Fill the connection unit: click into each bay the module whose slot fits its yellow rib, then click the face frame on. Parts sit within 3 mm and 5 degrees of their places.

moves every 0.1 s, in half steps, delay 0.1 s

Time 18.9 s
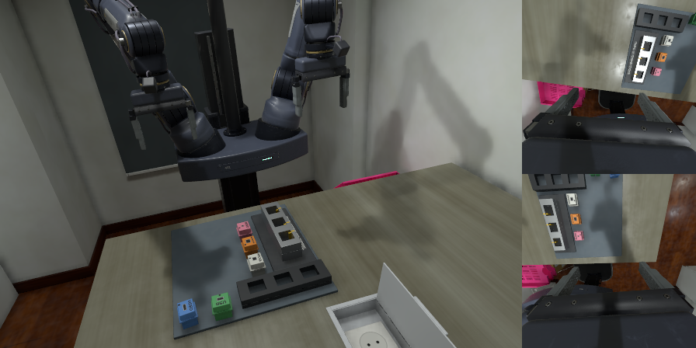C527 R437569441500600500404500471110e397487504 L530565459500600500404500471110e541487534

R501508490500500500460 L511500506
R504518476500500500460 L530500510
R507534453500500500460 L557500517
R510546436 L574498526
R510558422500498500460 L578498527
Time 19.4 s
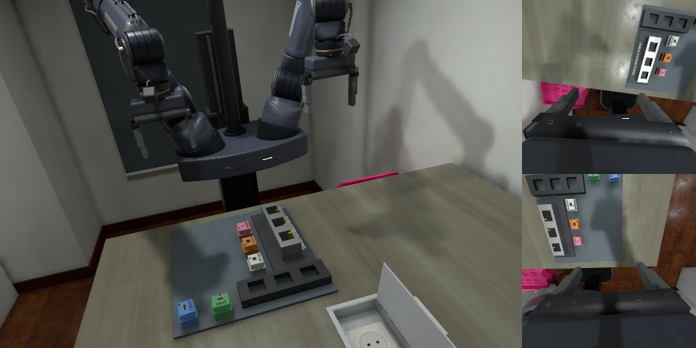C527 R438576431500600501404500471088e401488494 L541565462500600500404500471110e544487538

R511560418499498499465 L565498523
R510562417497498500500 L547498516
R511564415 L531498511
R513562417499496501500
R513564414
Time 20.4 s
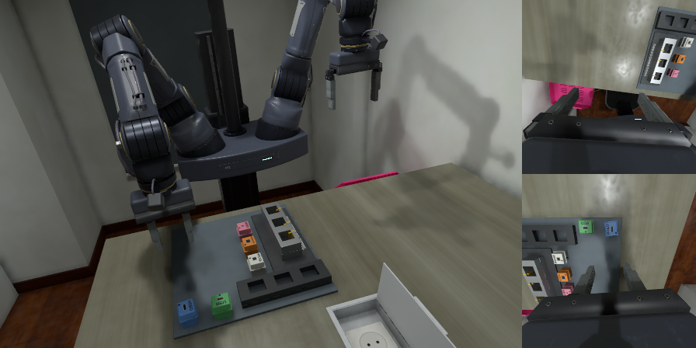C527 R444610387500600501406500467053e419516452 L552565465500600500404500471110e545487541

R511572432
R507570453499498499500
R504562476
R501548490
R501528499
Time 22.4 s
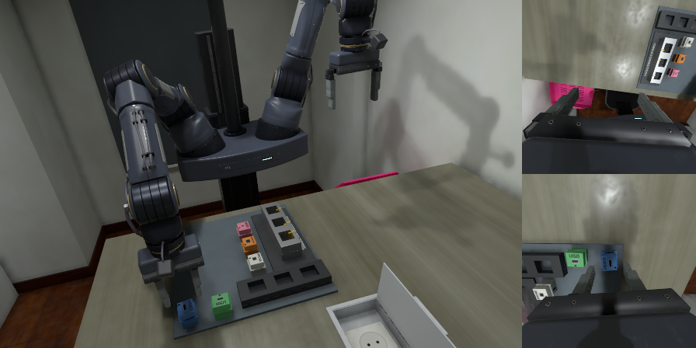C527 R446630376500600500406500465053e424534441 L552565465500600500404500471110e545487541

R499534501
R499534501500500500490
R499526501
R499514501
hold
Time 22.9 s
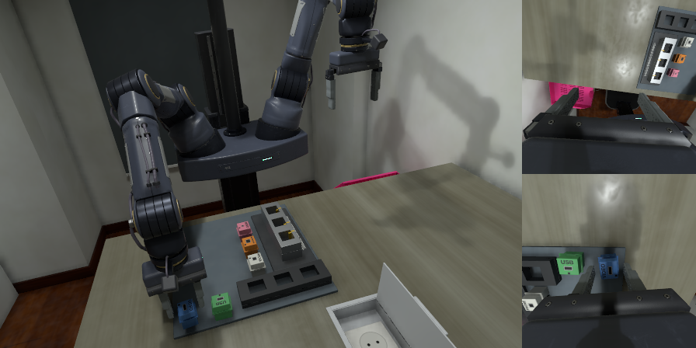C527 R446637376500600500406500465044e424538440 L552565465500600500404500471110e545487541

hold
R500498503500500500460
R501498501500500500460
R501498501500500500468
hold
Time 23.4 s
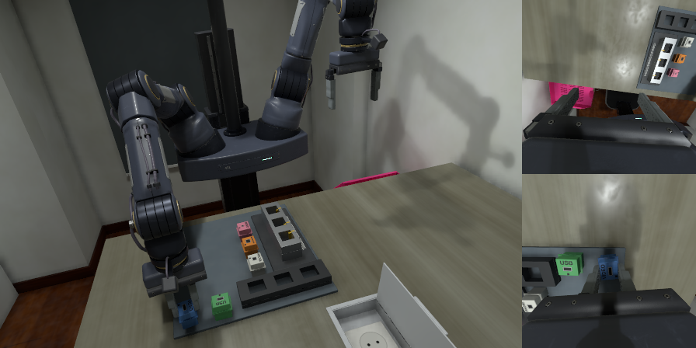C527 R446637376500600500406500465031e424539440 L552565465500600500404500471110e545487542

hold
hold
R499498501
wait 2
R500484503
R500466503
R501438504500494500500
R506420508500484500500
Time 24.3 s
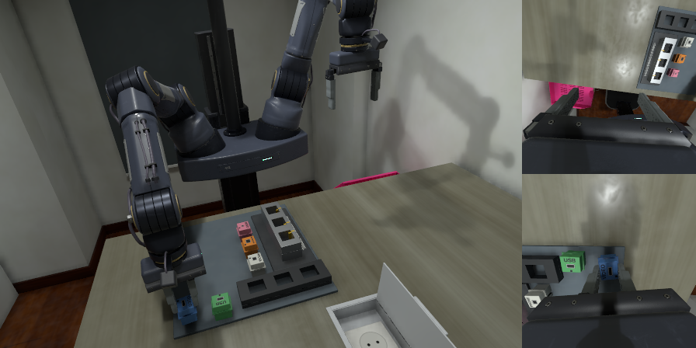C527 R446631376500600500407500464031e424534441 L552565465500600500404500471110e545487542

R520426525500464500500
R532446541500446500500
R537468548500436500500
R537482545500434500500
R534492542500434500500
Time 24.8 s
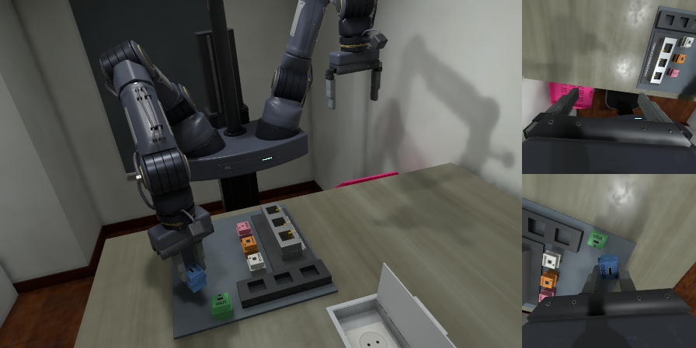C527 R454618385500600500433500426031e422523447 L552565466500600500404500471110e545487541

R532496541500432500500
R532498544500432500500
R531498542500434500500
R532498541500432500500
R534498542500432500500
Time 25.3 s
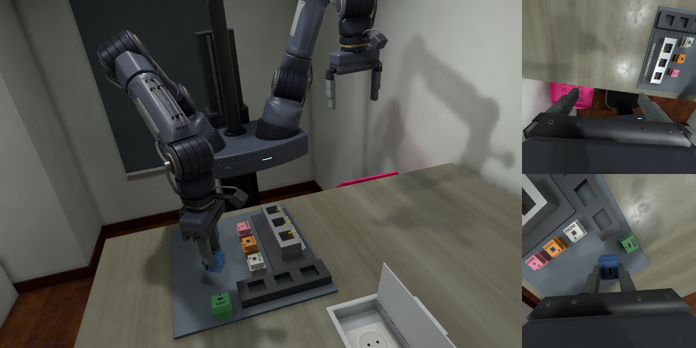C527 R462618395500600500488500401031e422519449 L552565465500600500404500471110e545487541

R534500542500432500500
R532498541500434500500
R532498541500434500500e496502499
R534498542500434500500
R532498544500432500500
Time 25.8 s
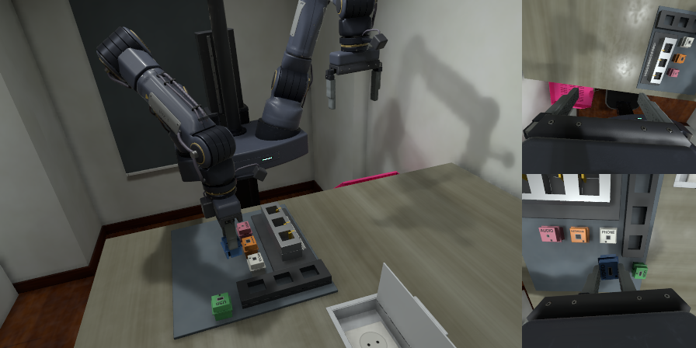C527 R471618406500600500548500412031e421518450 L552565465500600500404500471110e545487541

R532498541500434500500
R532498541500432500500
R532500541500434500500
R532498541500434500500
R534498542500432500500
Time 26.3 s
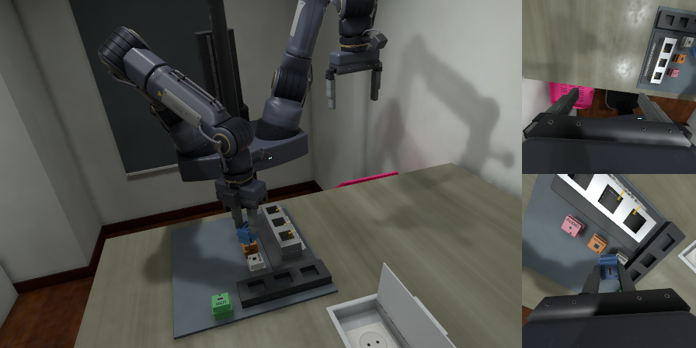C527 R480618416500600499590500456031e422518450 L552565465500600500404500471110e545487541

R534498542500432500500
R534500545500432500500
R540500551500434500500
R545500557500440500500
R547504558500458500500
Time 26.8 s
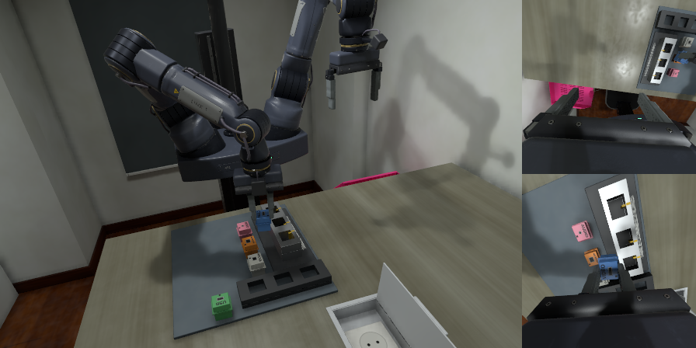C527 R490618429500600499599500514031e426519450 L552565465500600500404500471110e545487541

R542508554500476500500
R528512537501490499500
R516512521
R504508510
hold
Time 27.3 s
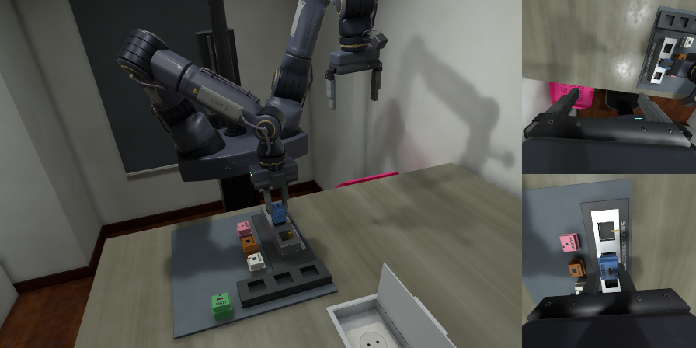C527 R497621437500600500597500525031e432520449 L552565465500600500404500471110e545487541

hold
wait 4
R499500499499500501500
hold
R499498501
hold
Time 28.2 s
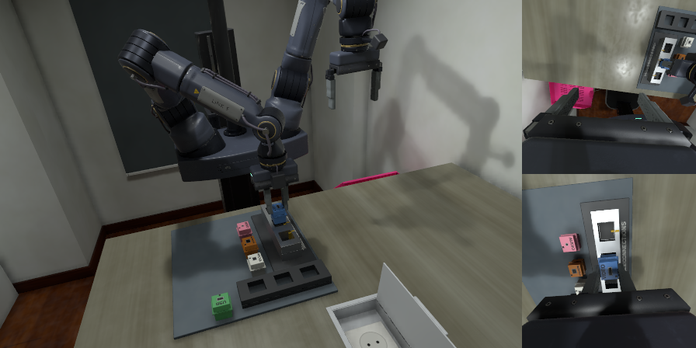C527 R497621437500600499597500525031e432520450 L552565465500600500404500471110e545487541

hold
R499502501
R499506501
R499508501
R499510501
R499510501
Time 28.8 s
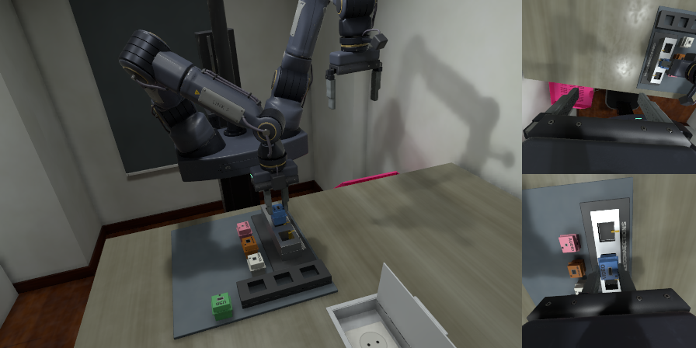C527 R497623437500600499597500525031e433521449 L552565465500600500404500471110e545487541

R500510503
R499510501
R499510501
R499510501
R497512503
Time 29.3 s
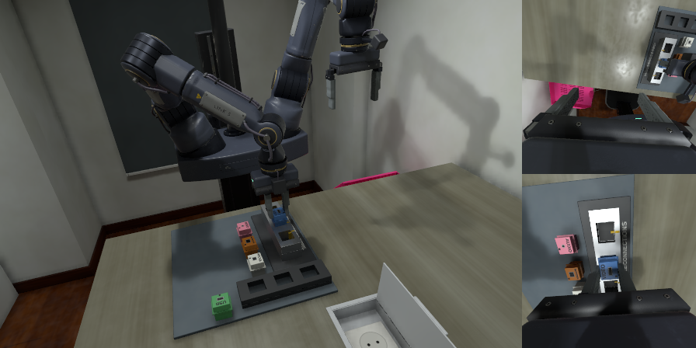C527 R497625437500600499597500525031e434522448 L552565466500600500404500471110e545487541

R497514503
R497514503
R497514503
R497516503
R499520501
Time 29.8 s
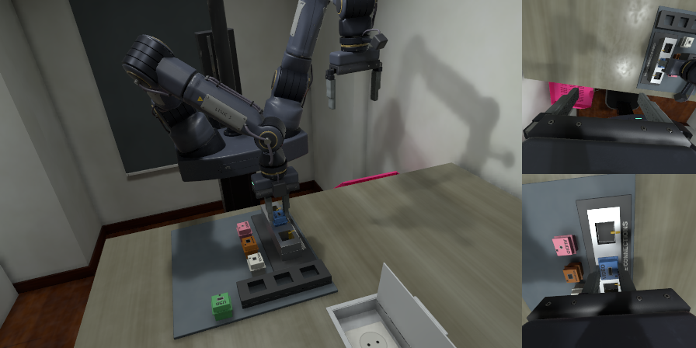C527 R497628437500600499597500525031e435523448 L552565466500600500404500471110e545487541

R499522501
R497520503
R497524503
R497528503
R499500501
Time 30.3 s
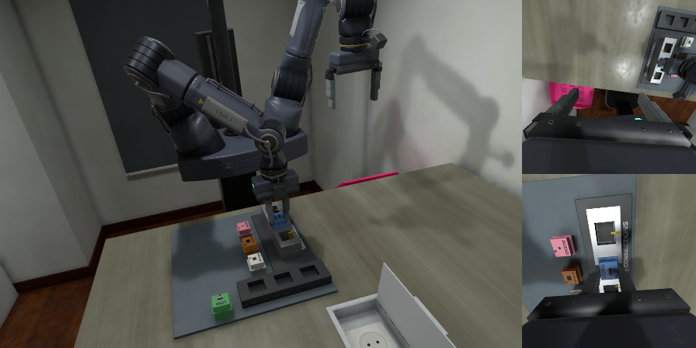C527 R497629437500600499597500525031e435524447 L552565466500600500404500471110e545487541

hold
hold
hold
hold
hold
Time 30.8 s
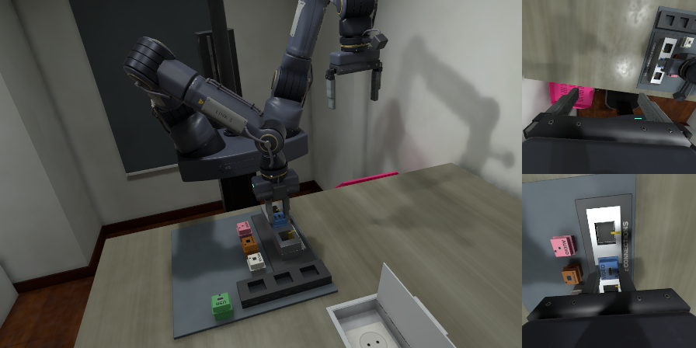C527 R497629437500600500597500525031e435524448 L552565465500600500404500471110e545487541

R499498501
R499496501
hold
hold
R499496501500500500517
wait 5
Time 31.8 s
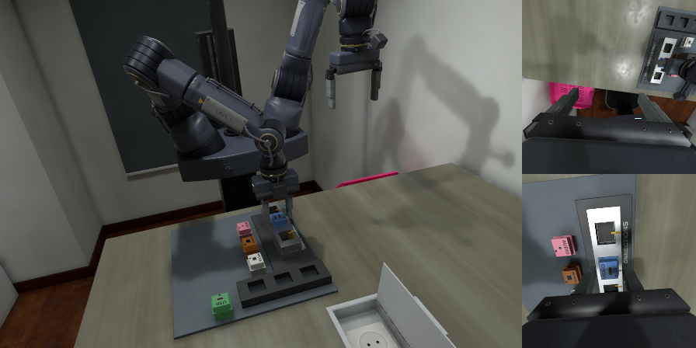C527 R497629437500600500597500525048e435524448 L552565466500600500404500471110e545487541

R499492501
R497478500
R487466484499504499504
R472460458499514499500
R462466436500530500500
R456480425500548500500
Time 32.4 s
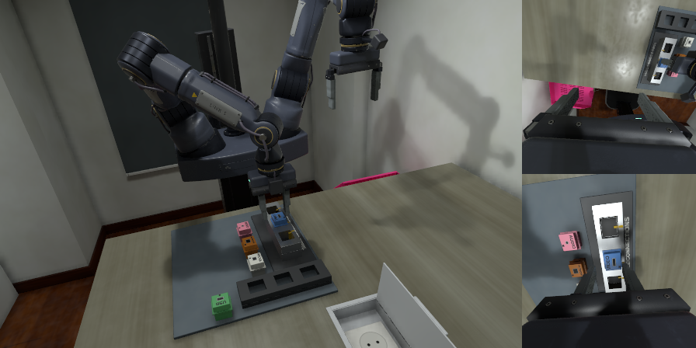C527 R494622431500600499598500519048e429520449 L552565466500600500404500471110e545487541

R456494428500562500500
R456500431500566500500
R458498429500568500500
R459500431500566500500
R459498431500566500500
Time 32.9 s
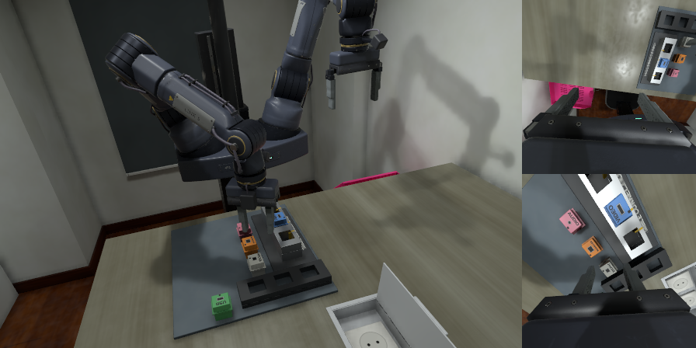C527 R483620412500600500593500463052e425522448 L552565465500600500404500471110e545487541

R458498429500568500500
R458500432500568500500
R459500433500566500500
R458502429500566500500
R456506428500564500500
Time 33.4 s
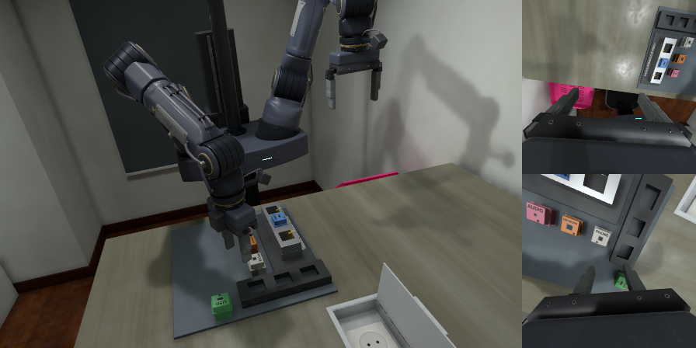C527 R472620393500600500554500416052e425527444 L552565465500600500404500471110e545487541

R459516433499552501500
R466530443497536500500
R479536465499518499500
R490530484
R497518497
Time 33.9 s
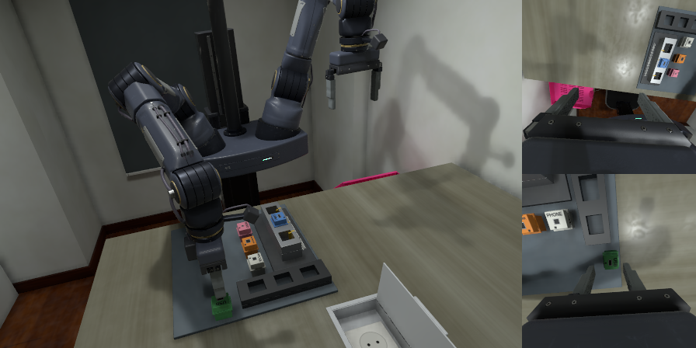C527 R464627379500600500522500402052e426538440 L552565465500600500404500471110e545487542

R499506501499500501500
hold
hold
hold
hold
R501506501
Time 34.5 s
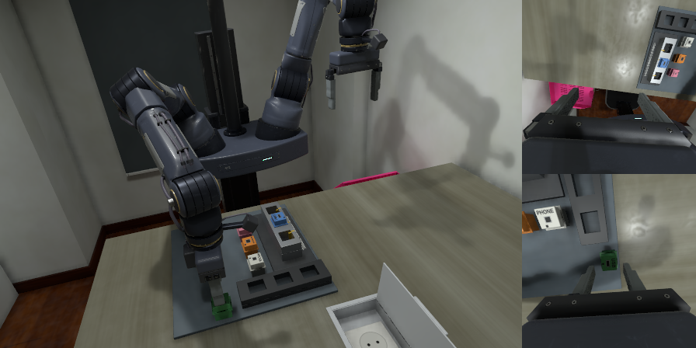C527 R463629378500600500522500402052e426538440 L552565465500600500404500471110e545487542

R501518501
R500530503
R499536501500500500490
R499530501
R499520501
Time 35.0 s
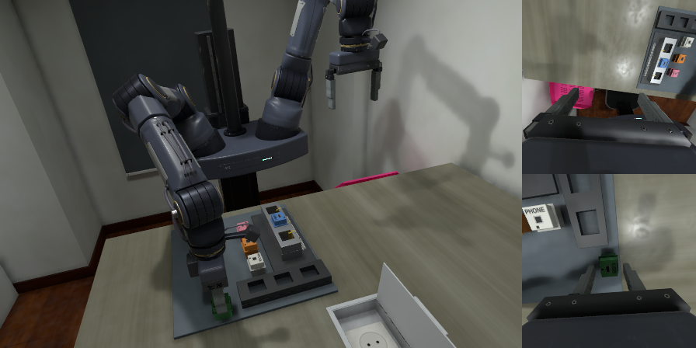C527 R464636379500600500522500402052e427543439 L552565465500600500404500471110e545487542

hold
hold
hold
R500498503500500500460
R500498503500500500460
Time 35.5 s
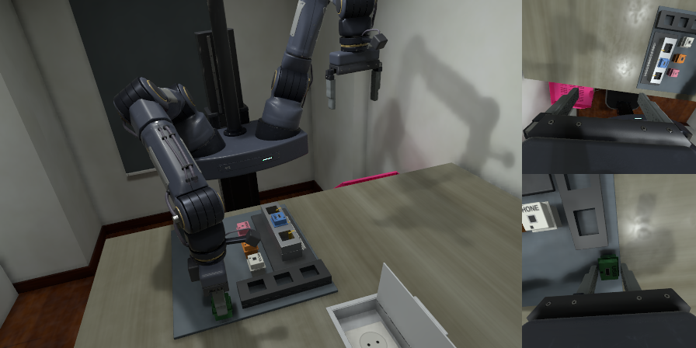C527 R464637379500600500522500402032e427543439 L552565465500600500404500471110e545487542

R500498503500500500468
hold
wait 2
R500484500
R499464501
R501432504499504499500
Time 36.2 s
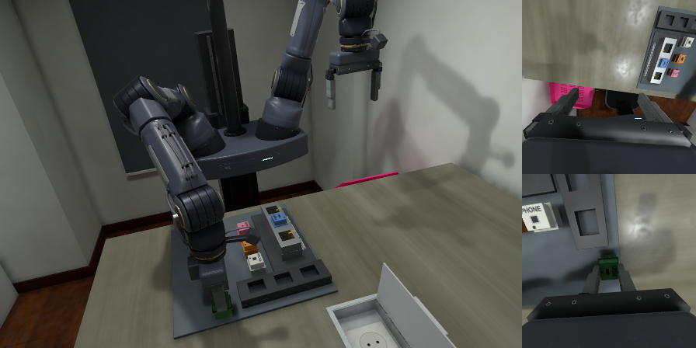C527 R464634378500600500522500402031e427541439 L552565465500600500404500471110e545487542

R504410516500512500500
R516410544500530500500
R527436575500548500500e493424535
R537462596500562500500
R541484603503566500500
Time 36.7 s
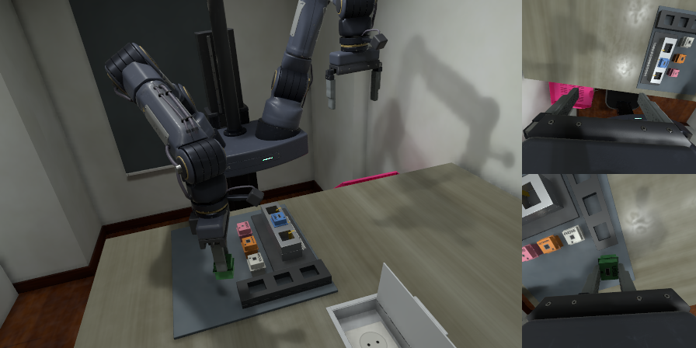C527 R469616392500600499489499401031e426522448 L552565466500600500404500471110e545487542

R541494606503570500500
R542498608500572500500
R542498610500574500500
R541498609503572500500
R541498606503572500500
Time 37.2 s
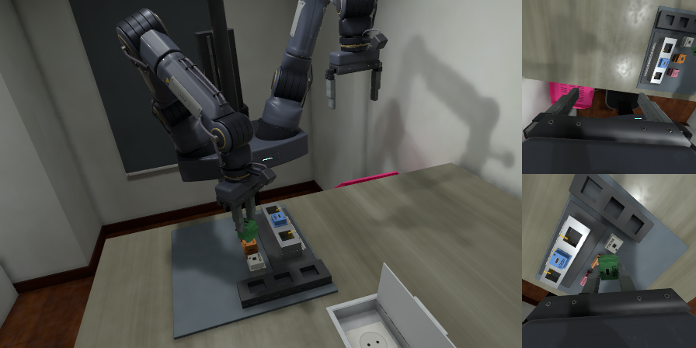C527 R480616420500600500432500427031e434508460 L552565466500600500404500471110e545487541

R541498606500572500500
R541498609500566500500
R540500605500556500500
R535510592500538500500
R527520569500518500500
